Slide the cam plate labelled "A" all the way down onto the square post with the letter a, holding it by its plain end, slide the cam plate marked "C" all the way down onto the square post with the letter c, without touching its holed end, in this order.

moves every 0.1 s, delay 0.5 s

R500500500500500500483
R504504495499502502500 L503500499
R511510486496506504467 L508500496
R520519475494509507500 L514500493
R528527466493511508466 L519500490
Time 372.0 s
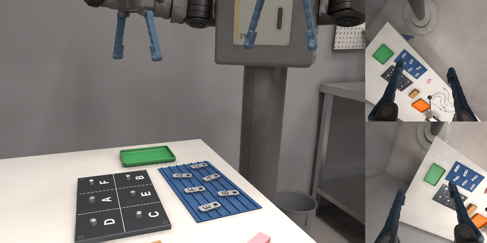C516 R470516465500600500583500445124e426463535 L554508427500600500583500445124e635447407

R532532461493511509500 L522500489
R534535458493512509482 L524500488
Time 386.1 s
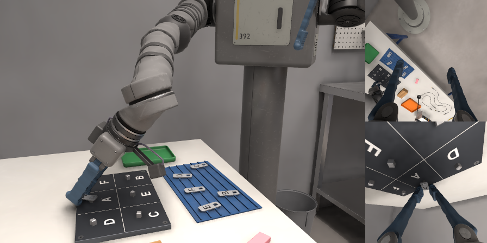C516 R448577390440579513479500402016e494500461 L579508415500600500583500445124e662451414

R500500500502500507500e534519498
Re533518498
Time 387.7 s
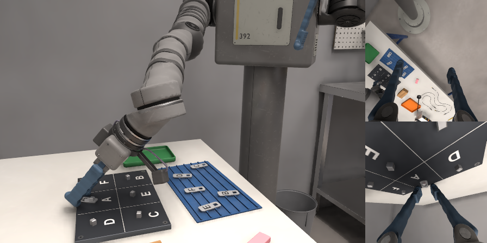C516 R448577390435575514479500402026e502504460 L579508415500600500583500445124e662451414

R503491502500496499500e448468504
R505486505500494498500
R506483508500494497500
R515481513500493497500 L500500500
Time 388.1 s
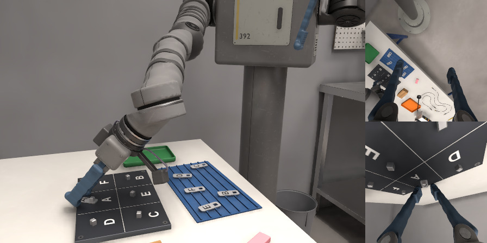C516 R448577390435575514479500402026e502504460 L579508415500600500583500445124e662451414

R526480520500492497500
R537480528500490496500
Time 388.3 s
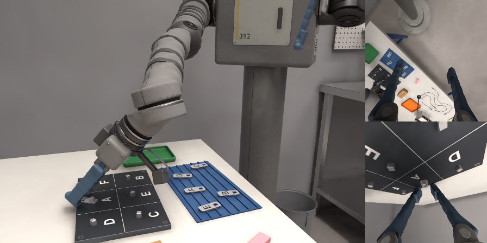C516 R449577390435575513480500402026e501503460 L579508415500600500583500445124e662451414

R544484534501489496500
R548488537501489495500
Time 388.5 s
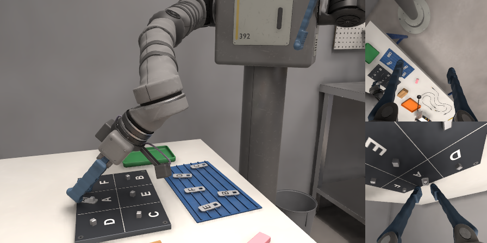C516 R449574391435575511484500401026e490497461 L579508415500600500583500445124e662451414

R550493538501489495500e479479512
R551496538501489495500e484485510
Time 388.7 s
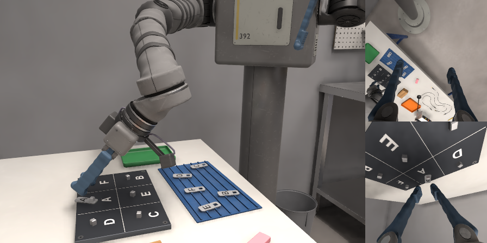C516 R452571393435576508488500401026e483490463 L579508415500600500583500445124e662451414

R551499538501488496500e489490507
R551501538501488496500
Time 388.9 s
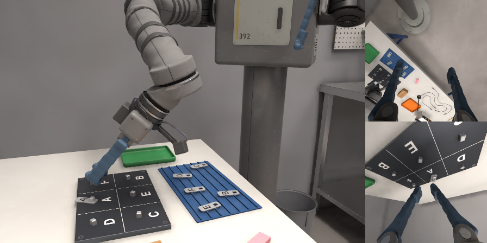C516 R458568397436577503494500400026e475483465 L579508415500600500583500445124e662451414

R551503538501488496500
R551506537501489496500
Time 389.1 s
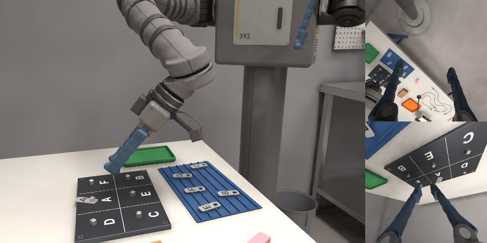C516 R466566404438579499501500400026e470477468 L579508415500600500583500445124e662451414

R552509537500488496500
R547512533500488496500
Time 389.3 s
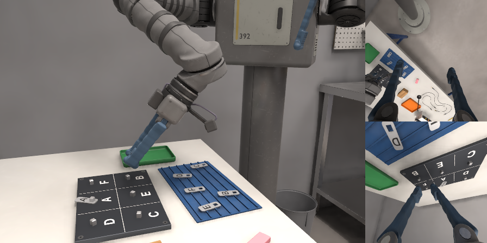C516 R475566410441580495508500400026e467475470 L579508415500600500583500445124e662451414

R537514527501488495500
R524513517501491496500
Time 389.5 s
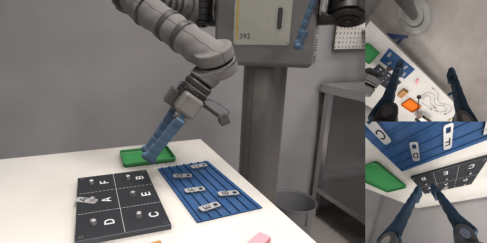C516 R483566416443581491516500401026e466473471 L579508415500600500583500445124e662451414

R513509509501494497500
hold
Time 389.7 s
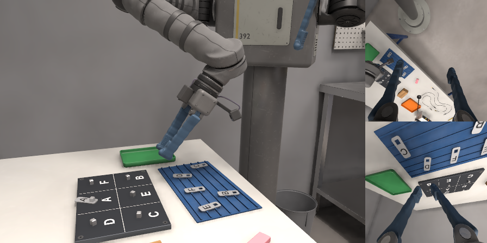C516 R492567422445583487522500403026e466472471 L579508415500600500583500445124e662451414

hold
hold
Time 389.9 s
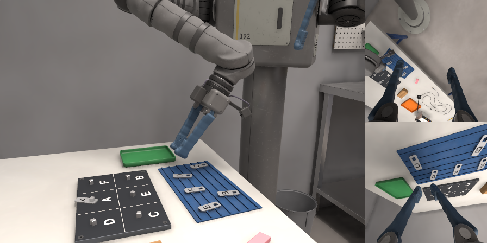C516 R500569428448584483529499404026e467473470 L579508415500600500583500445124e662451414

hold
R498510498500500502500
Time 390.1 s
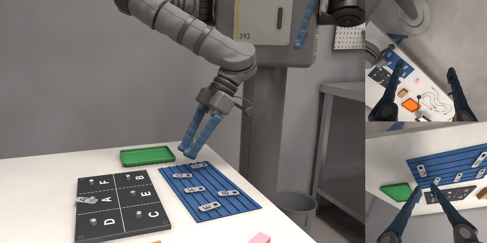C516 R503571431451585481535499406026e468474470 L579508415500600500583500445124e662451414

R497519498500500503500
R497522498
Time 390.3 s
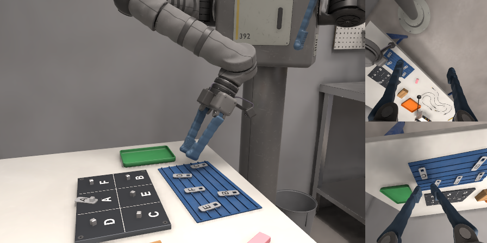C516 R504571431452585480536498407026e468475470 L579508415500600500583500445124e662451414

R499516499500500502500
R499509499
R500505500500500500493
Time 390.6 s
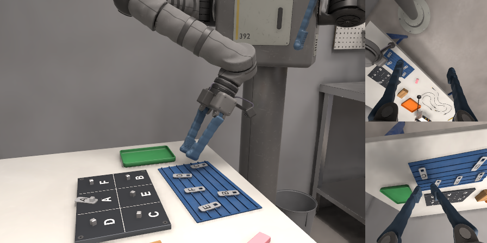C516 R504571431452585480536498407026e467475470 L579508415500600500583500445124e662451414

hold
R500502501
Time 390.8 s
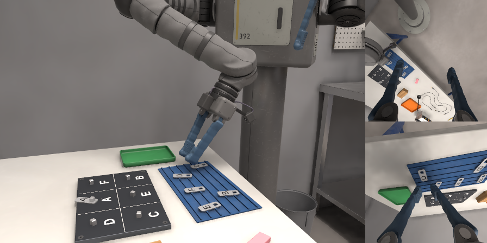C516 R504575431450584480536499407026e469476469 L579508415500600500583500445124e662451414

hold
R499501501
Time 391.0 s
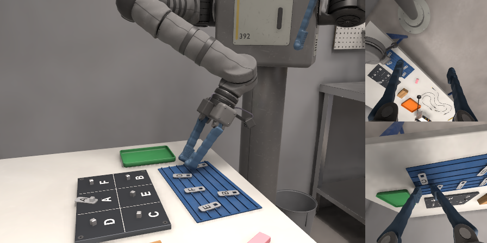C516 R503578430449584480536500407026e470478468 L579508415500600500583500445124e662451414

hold
R499500500500500500494
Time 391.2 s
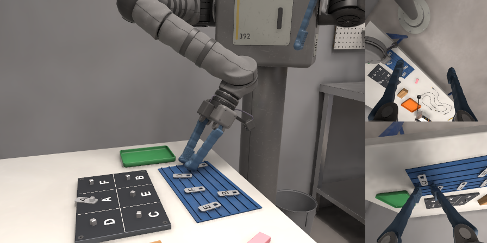C516 R503578430449584480536500407026e470479468 L579508415500600500583500445124e662451414

R500500500
hold
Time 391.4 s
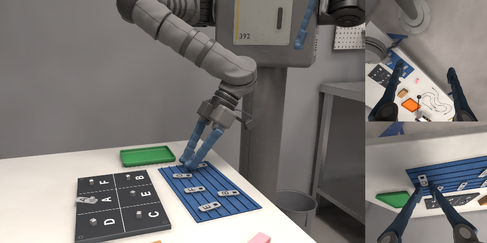C516 R503579431449584480536500407019e470479468 L579508415500600500583500445124e662451414

hold
R501500501
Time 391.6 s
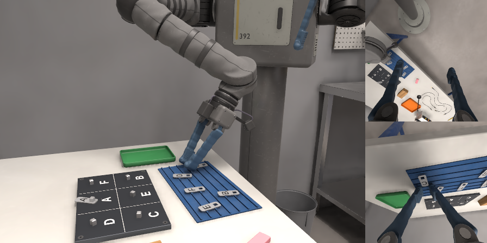C516 R503579431449584480536500407019e470479468 L579508415500600500583500445124e662451414

R504500502
R505499502
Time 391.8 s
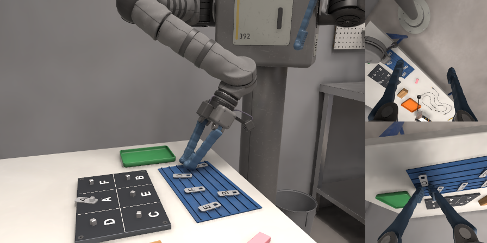C516 R503579431449584480536500407013e470479468 L579508415500600500583500445124e662451414

R504497501
R503494501500500500513
R505492502
R508493503
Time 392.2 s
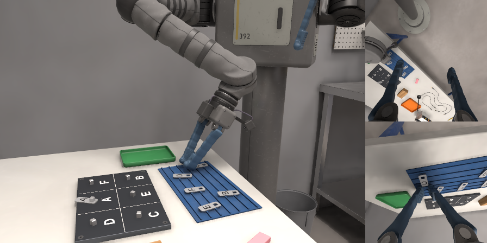C516 R503579431449584480536500407013e470479468 L579508415500600500583500445124e662451414

R512496504
R511499504
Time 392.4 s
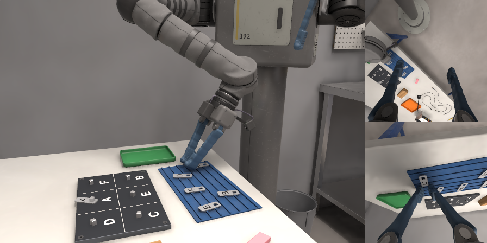C516 R504579431449584480536500407013e470479468 L579508415500600500583500445124e662451414

hold
hold
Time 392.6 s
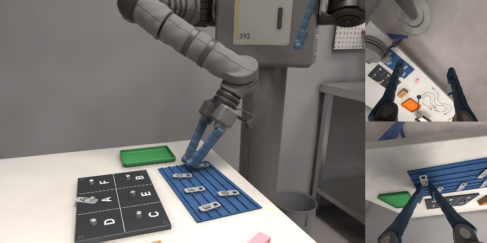C516 R504578431449584480536500407013e471479468 L579508415500600500583500445124e662451414

hold
hold
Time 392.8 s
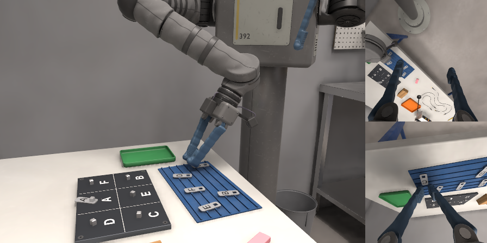C516 R506577432450584480536499407013e471478467 L579508415500600500583500445124e662451414

hold
R500504500500502500500
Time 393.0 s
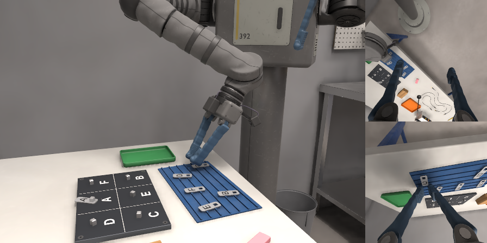C516 R508576432449584480536499407013e473478467 L579508415500600500583500445124e662451414

R500507500500503500500
R500509500501503500500
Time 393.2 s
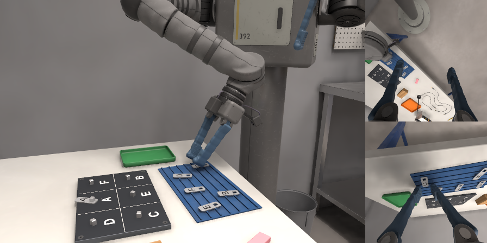C516 R508576433449584480536500407026e473478466 L579508415500600500583500445124e662451414

R500508500
R500506500500501500500
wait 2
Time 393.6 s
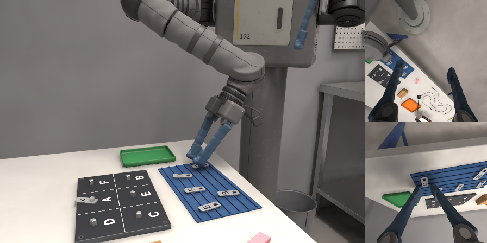C516 R508577433449584480535500406026e473478466 L579508415500600500583500445124e662451414

R499502500500500500491
hold
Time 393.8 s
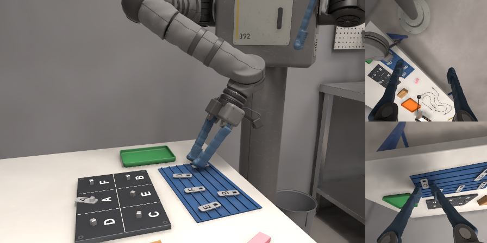C516 R508578433449584482533500406026e474479466 L579508415500600500583500445124e662451414

hold
hold
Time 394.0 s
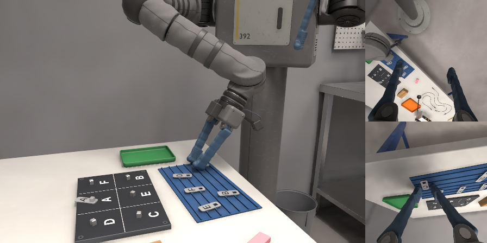C516 R508579433449584482533500406025e474480466 L579508415500600500583500445124e662451414

hold
hold
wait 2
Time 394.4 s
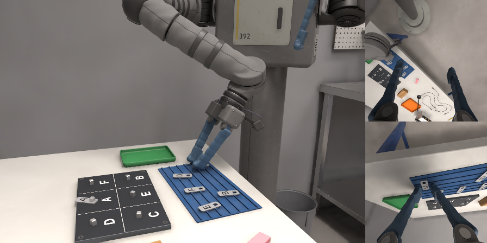C516 R508579433449584482533500406025e474480466 L579508415500600500583500445124e662451414

R499503500
R499505500500500500497
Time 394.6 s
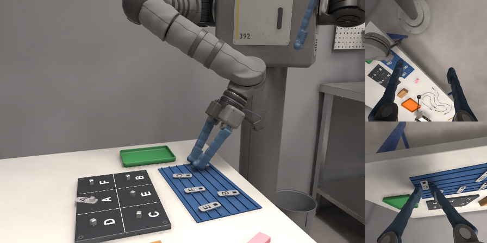C516 R508579433449584482533500406017e474480466 L579508415500600500583500445124e662451414

hold
hold
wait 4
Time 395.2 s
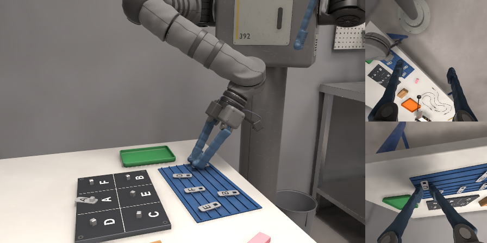C516 R508579433449584482533500406017e474480466 L579508415500600500583500445124e662451414

R499503500
R499502500
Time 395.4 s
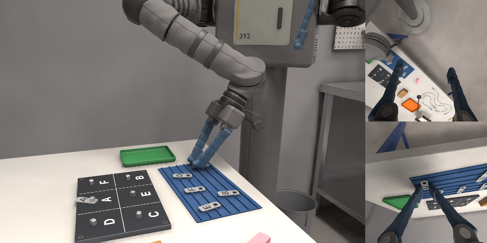C516 R508579433449584482533500406017e474480466 L579508415500600500583500445124e662451414

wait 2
R499499500
R499497500
R499494500
R500491500
R500487500
R500485500
R500488500
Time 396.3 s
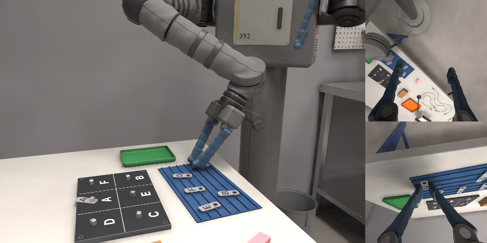C516 R508579433449584482533500406017e474480466 L579508415500600500583500445124e662451414

hold
hold
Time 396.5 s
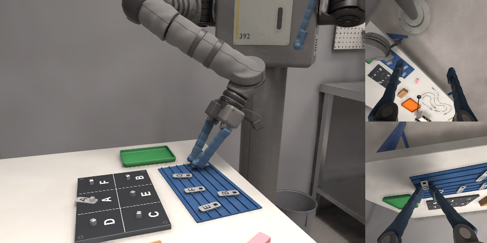C516 R508578433449584482533500406016e474480466 L579508415500600500583500445124e662451414

hold
hold
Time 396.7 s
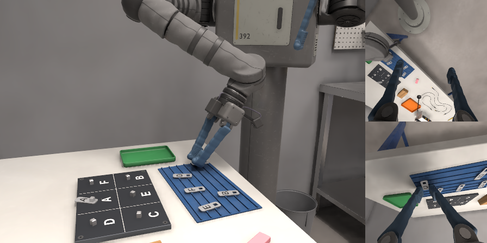C516 R508577433449584482533500406016e474478466 L579508415500600500583500445124e662451414

R498493493500493501500
R494488485500485500500
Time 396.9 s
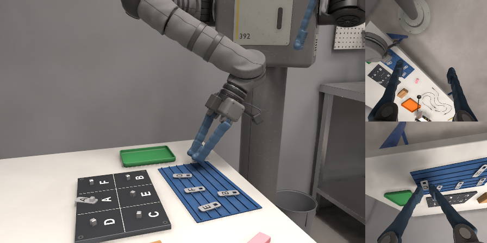C516 R508574433449584482533500406016e473476466 L579508415500600500583500445124e662451414

R488484473500479500500
R483485463500477500500e478486514
R480488456500477500500
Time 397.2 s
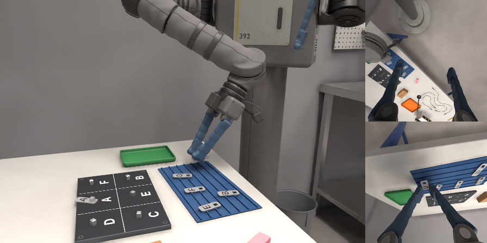C516 R508574433449584482533500406016e473476466 L579508415500600500583500445124e662451414

R479491453500476500500
R479494454500476500500
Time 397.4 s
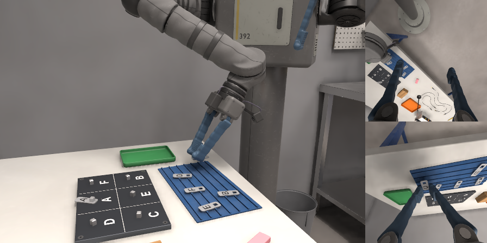C516 R508573432449584480536500407016e473475466 L579508415500600500583500445124e662451414

R479495454500476500500
R479496453499477500500
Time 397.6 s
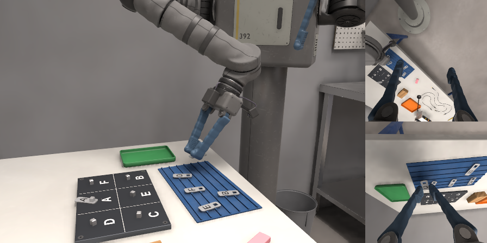C516 R506570427452584474548500412016e471472468 L579508415500600500583500445124e662451414

R479496453499477500500
R479498453499477499500
